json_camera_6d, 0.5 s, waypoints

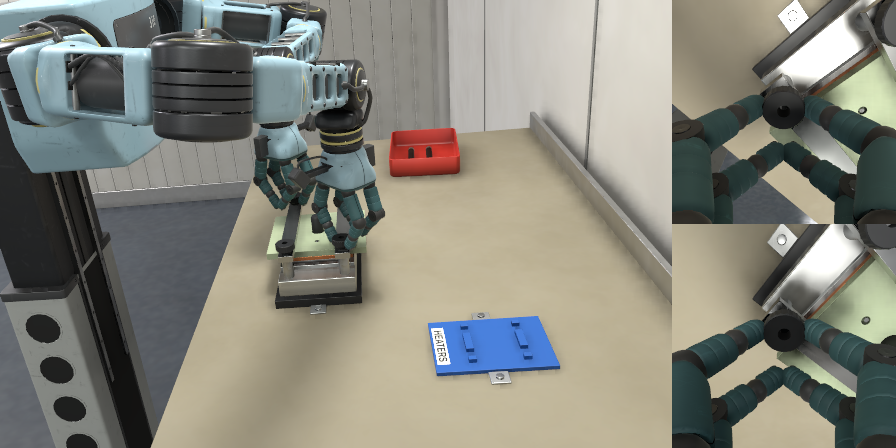R 22 13 984, 9 90 42, -63 -27 72, 22, tips 18 -19 130, 19 19 131, -19 5 126, -19 -6 126. L -83 -41 1128, 9 90 42, 75 22 -62, 22, tips 18 19 130, 19 -19 131, -19 -6 127, -19 6 127. Base. Camera 530, -9 -90 -42
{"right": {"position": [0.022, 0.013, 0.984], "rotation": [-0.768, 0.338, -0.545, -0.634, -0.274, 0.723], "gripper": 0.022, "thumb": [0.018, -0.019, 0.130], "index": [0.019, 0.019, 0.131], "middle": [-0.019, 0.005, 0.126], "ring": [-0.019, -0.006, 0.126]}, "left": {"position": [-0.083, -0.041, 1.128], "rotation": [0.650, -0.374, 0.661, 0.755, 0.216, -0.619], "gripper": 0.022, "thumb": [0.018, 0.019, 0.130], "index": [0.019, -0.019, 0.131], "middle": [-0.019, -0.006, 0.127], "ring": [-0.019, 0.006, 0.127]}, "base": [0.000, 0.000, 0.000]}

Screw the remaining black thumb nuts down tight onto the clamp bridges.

{"right": {"position": [0.022, 0.023, 0.963], "rotation": [-0.777, -0.202, 0.596, 0.623, -0.387, 0.680], "gripper": 0.007, "thumb": [0.019, -0.004, 0.124], "index": [0.019, -0.005, 0.120], "middle": [-0.019, -0.004, 0.121], "ring": [-0.019, 0.003, 0.121]}, "left": {"position": [-0.088, -0.051, 1.148], "rotation": [0.876, 0.132, -0.464, -0.474, 0.417, -0.776], "gripper": 0.007, "thumb": [0.018, 0.004, 0.124], "index": [0.019, 0.005, 0.121], "middle": [-0.019, 0.004, 0.122], "ring": [-0.019, -0.004, 0.122]}, "base": [0.000, 0.000, 0.000]}
